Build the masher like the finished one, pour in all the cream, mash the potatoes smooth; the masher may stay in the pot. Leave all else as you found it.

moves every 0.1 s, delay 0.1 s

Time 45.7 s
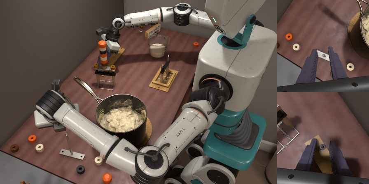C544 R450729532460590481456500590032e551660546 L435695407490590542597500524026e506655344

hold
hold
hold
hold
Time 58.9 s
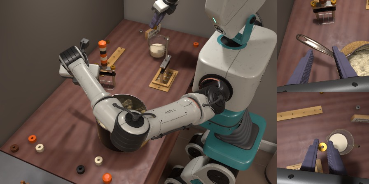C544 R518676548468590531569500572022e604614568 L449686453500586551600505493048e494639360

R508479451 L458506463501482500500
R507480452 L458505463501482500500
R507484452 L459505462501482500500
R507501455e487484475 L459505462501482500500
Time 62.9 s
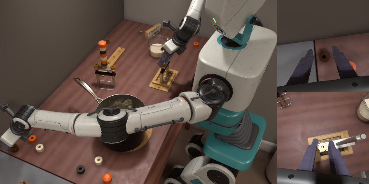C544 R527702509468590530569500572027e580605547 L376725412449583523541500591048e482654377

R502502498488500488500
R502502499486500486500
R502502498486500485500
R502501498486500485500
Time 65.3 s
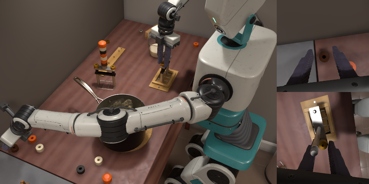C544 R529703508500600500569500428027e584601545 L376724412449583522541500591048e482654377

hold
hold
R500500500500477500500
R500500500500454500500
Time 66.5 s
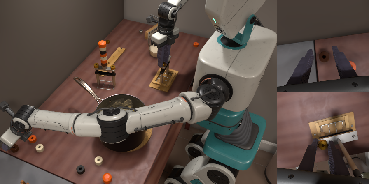C544 R529703508500600500565500576027e580616559 L376725412449583523541500591048e482654377

R500500500500446500500
R500500500500446500500
R500500500500445500500e497512506
R500500500500445500500
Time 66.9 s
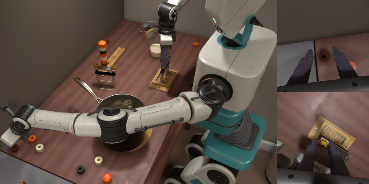C544 R529703508500600500489500599027e579623563 L376724412449583523541500591048e482654377

R500500500500446500500
R500500500500446500500
R500500500500446500500e497511504
R500500500500446500500
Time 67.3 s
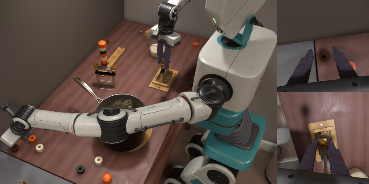C544 R529703508500600500420500560027e577628565 L376724412449583523541500591048e482654377

R500500500500445500500
R500500500500445500500
R500500500500446500500e497510502
R500500499500446500500
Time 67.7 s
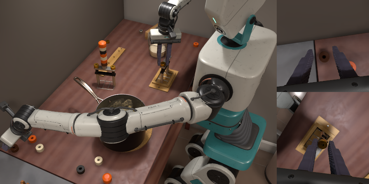C544 R529703508499600500402499482027e576634567 L376724412449583523541500591048e482654377

R500500500500445500500
R500501500500445500500e497508501
R500500500500446500500
R500500500500446500500
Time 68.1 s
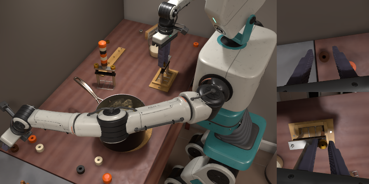C544 R529703508500600500446499416027e575638568 L376724412449583523541500591048e482654377

R500500500500446500500
R500500500501445500500
R500500500501445500500e497507500
R500500500500449500500
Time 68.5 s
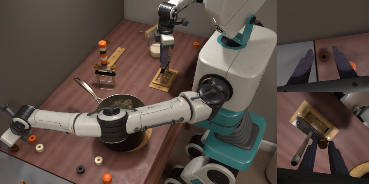C544 R529703508500600500524500403027e573643568 L376724412449583522541500591048e482654377

R500500500500468500500
hold
hold
R500500500500500500473
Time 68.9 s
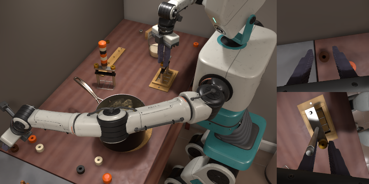C544 R529703508500600500559500419027e573645568 L376724412449583523541500591048e482654377

hold
hold
hold
hold
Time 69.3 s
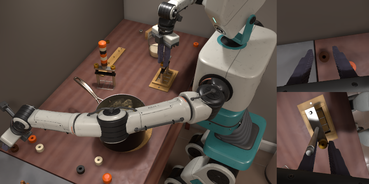C544 R529703508500600500559500420027e573645568 L376724412449583523541500591048e482654377

hold
hold
hold
hold
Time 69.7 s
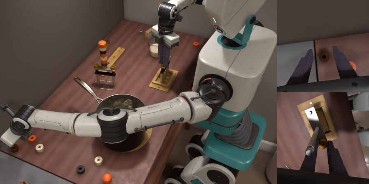C544 R529703508500600500559500419022e573645568 L376724412449583523541500591048e482654377

hold
R500500500500523500500
R500500500500546500500
R500500500500554500500e503489499
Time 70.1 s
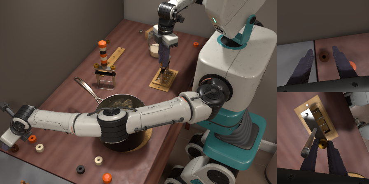C544 R528703508500600500539500408022e573644568 L376724412449583523541500591048e482654377

R500500500500554500500
R500500500500554500500
R500500500500555500500e503489499
R500500500500555500500
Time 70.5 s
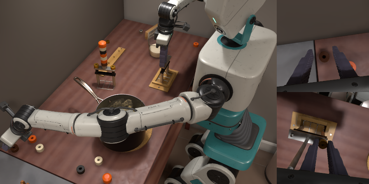C544 R528703508500600500460500408022e574640568 L376724412449583522541500591048e482654377

R500500500500554500500
R500500499500554500500e503489498
R500500499500555500500
R500500499500555500500
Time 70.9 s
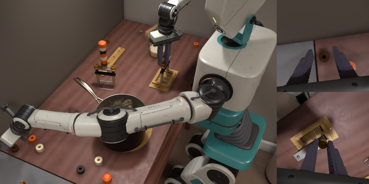C544 R529703508500600500406500467022e575636567 L376724412449583522541500591048e482654377

R500500500499554500500e505488498
R500500500499554500500
R500500500500555500500
R500500500500555500500
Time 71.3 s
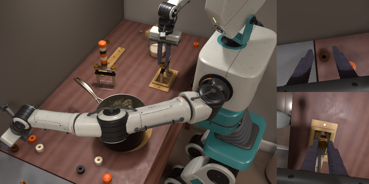C544 R529703508500600500411500546022e577630566 L376724412449583523541500591048e482654377

R500500500500555500500e504486495
R500500500500554500500
R500501499500554500500
R500501499500555500500
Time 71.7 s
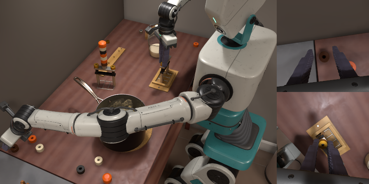C544 R529703508500600500473500596022e578625564 L376724412449583523541500591048e482654377

R500501500500555500500e504484492
R500501500499554500500
R500501500500554500500
R499501500500555500500
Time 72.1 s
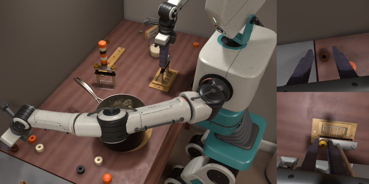C544 R529703508500600500552500585022e580619561 L376724412449583523541500591048e482654377

R499501500500555500500e504483488
R500501500500554500500
R500501500500554500500
R500501500500554500500
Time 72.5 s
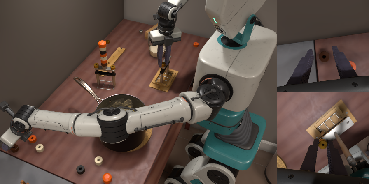C544 R529703508500600500595500530022e581612556 L376724412449583523541500591048e482654377

R500501500500555499500
R500501500500555499500e504481480
R500501500500551500510
R500501500500531500505
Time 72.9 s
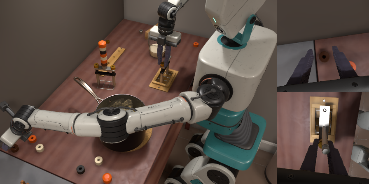C544 R529703508500600500587500450022e583604549 L376724412449583522541500591048e482654377

R500501500500511500500
hold
hold
R500500500
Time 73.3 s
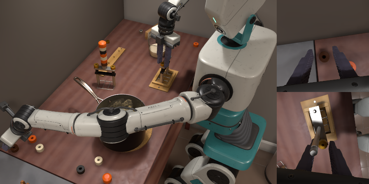C544 R529703508500600500569500428027e584602546 L376724412449583523541500591048e482654377

hold
hold
R500500500500477500500
R500500500500454500500
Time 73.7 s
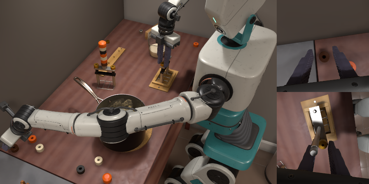C544 R529703508500600500569500428027e584602546 L376724412449583523541500591048e482654377

R500500501500446500500
R500500500500446500500
R500500500500446500500e496515513
R500500500500446500500
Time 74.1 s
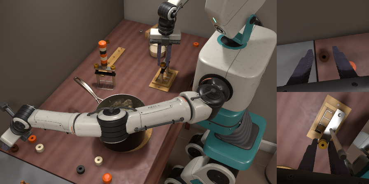C544 R529703508500600500600500504027e582609554 L376724412449583523541500591048e482654377

R500500500500445500500
R500500500500445500500
R499500500500446501500
R499500500500446501500
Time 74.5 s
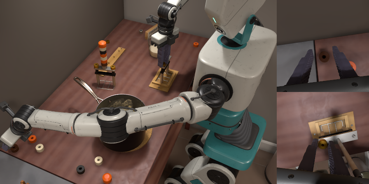C544 R529703508500600500565500576027e580616559 L376724412449583523541500591048e482654377

R500500500500446500500e496513507
R501500500500446500500
R500500500500445500500
R500501500500445500500
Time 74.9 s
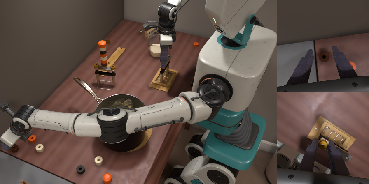C544 R529703508500600500489500599027e579622563 L376724412449583523541500591048e482654377

R500500500500446500500e497512505
R500500500500446500500
R500500500500446500500
R500500500500446500500e497511504
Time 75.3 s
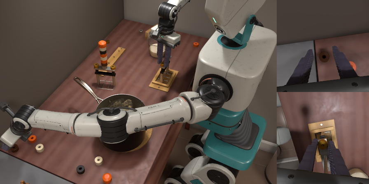C544 R529703508500600500420500560027e577628565 L376724412449583523541500591048e482654377

R500500500500445500500
R500500500500445500500
R500501500500446500500
R500500500500446500500e497509501
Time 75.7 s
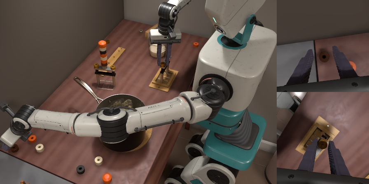C544 R529703508500600500402500482027e576634567 L376724412449583523541500591048e482654377

R500500500500445500500
R500500499500445500500
R500500500500446500500
R500500500500446500500e497507500
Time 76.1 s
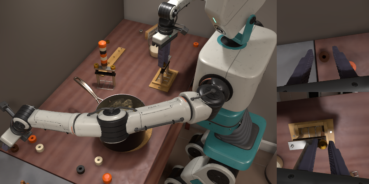C544 R529703508500600500446500416027e574639568 L376724412449583523541500591048e482654377

R500500500500446500500
R500500499500445500500
R500501500500445500500
R500500500500449501500e498506500
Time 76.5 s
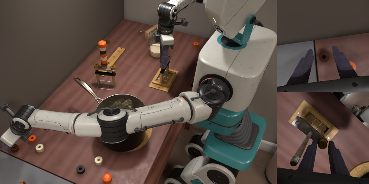C544 R529703508500600500514500401027e573643568 L376724412449583523541500591048e482654377

R500500500500468501500
hold
hold
R500500501501500500473
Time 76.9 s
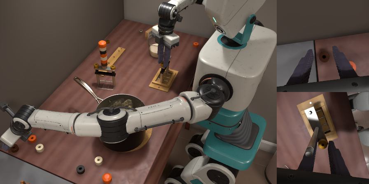C544 R528703508500600499559500419027e573645569 L376724412449583523540500591048e482654377

hold
hold
hold
hold
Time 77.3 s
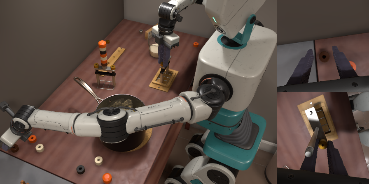C544 R529703508500600500559501419022e573645568 L376724412449583523541500591048e482654377

hold
hold
hold
R500500500500523500500
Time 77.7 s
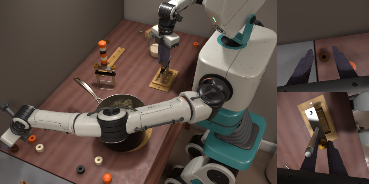C544 R529703508500600500559501419022e573645568 L376724412449583523541500591048e482654377

R500500500500546500500
R500500500499554500500e503491499
R500500500499554500500
R500500500500554500500
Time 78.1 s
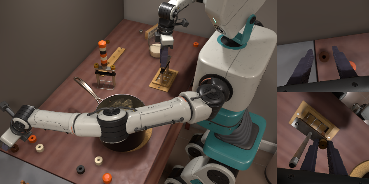C544 R528703508500600500499500400022e573642568 L376724412449583523541500591048e482654377

R500500499500555499500e502489498
R501500499499555500500
R501500500500554500500
R500500500500554500500
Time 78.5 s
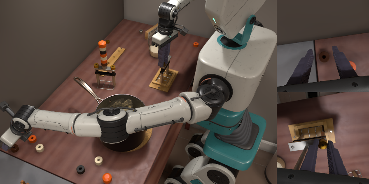C544 R529703508500600500427500432022e575638568 L376724412449583523541500591048e482654377

R500500500500555500500e503488498
R500500500500555500500
R500500500500554500500
R500500500500554500500e503487496
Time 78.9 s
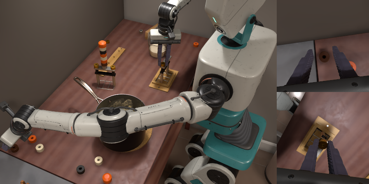C544 R529703508500600500400500507022e576633567 L376724412449583523540500591048e482654377

R500500500500555500500
R500500499500555500500
R500500500500555500500e504487495
R501500500500554500500
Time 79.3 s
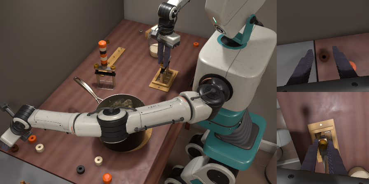C544 R528703508500600500437500578022e577628565 L376724412449583523541500591048e482654377

R500500500500554500500
R500500500500555500500e503485493
R500500500500555500500
R500500499500554500500
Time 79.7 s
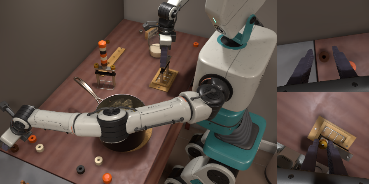C544 R528703508500600500514500599022e579622563 L376724412449583523541500591048e482654377

R500500500500554500500e505484491
R500500500500555500500
R500500500500555500500
R501501500500554500500
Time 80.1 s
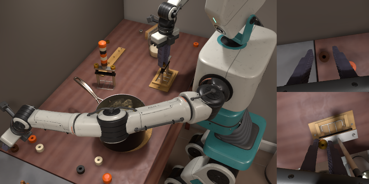C544 R528703508500600500582500557022e580616559 L376724412449583523541500591048e482654377

R501501499500554500500
R500501500500554499500e503482483
R500501500500554499500
R501501500500555499500
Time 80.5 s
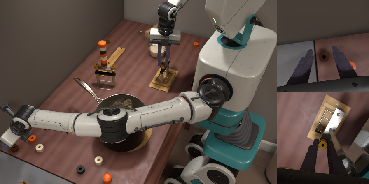C544 R528703508500600500598500479022e582609553 L376724412449583523541500591048e482654377

R501501500500551500510e504482479
R500500500500532500505
hold
hold
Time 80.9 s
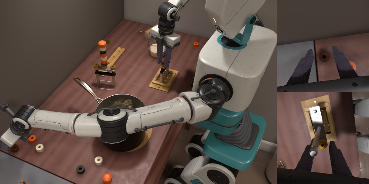C544 R529704508500600500569500428030e584602546 L376724412449583523541500591048e482654377

hold
R500500500
hold
hold
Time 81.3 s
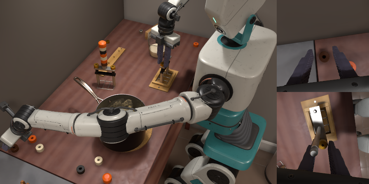C544 R529704508500600500570500428027e584602546 L376724412449583523541500591048e482654377

R500500500500478500500
R500500500500455500500
R500500500500446500500
R500500500500446500500
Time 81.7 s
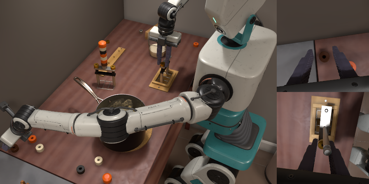C544 R529704508500600500593500464027e583605549 L376724412449583523541500591048e482654377

R500500500500446500500
R500500500500445500500e496515512
R500500500500445500500
R500500499500446501500
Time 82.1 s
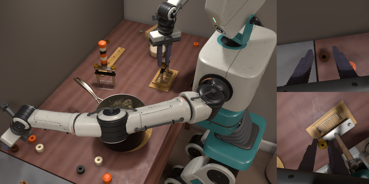C544 R529703508500600500590500544027e581612556 L376724412449583523541500591048e482654377

R500500500500446501500
R500500500500446500500
R500501500500445500500e496514508
R500500500500445500500
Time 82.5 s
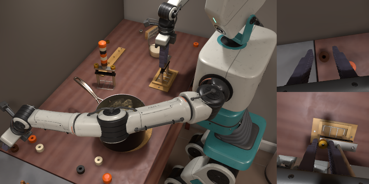C544 R529703508500600500530500595027e579619561 L376724412449583523541500591048e482654377

R500500500500446500500
R500500500500446500500
R500500500500446500500e497512505
R500500500500446500500
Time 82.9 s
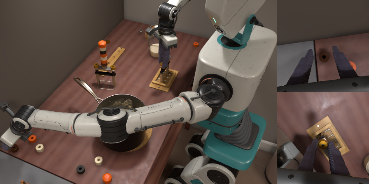C544 R529703508500600500460500591027e578626564 L376724412449583523541500591048e482654377

R500500500500445500500
R500501500500445500500
R500501500500446500500e497510503
R500500500500446500500
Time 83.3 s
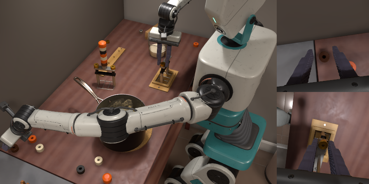C544 R529704508500600500403500523027e576632566 L376724412449583522541500591048e482654377

R500500500500445500500
R500500500500445500500
R500500500500446500500e497509501
R500500500500446500500
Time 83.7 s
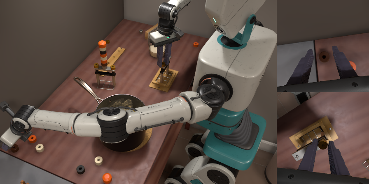C544 R529704508500600500417500445027e575637568 L376724412449583523541500591048e482654377

R500500500500445500500
R500500500500445500500
R500500500500446500500e497507500
R500500499500446500500
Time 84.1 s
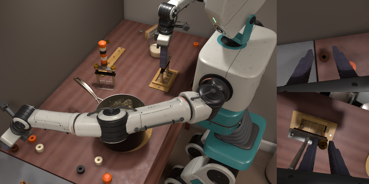C544 R529704508500600499484499401027e574641568 L376724412449583522541500591048e482654377

R500500500501446500500
R500500500501449501500
R500500500500468500500
R500500500500489500500
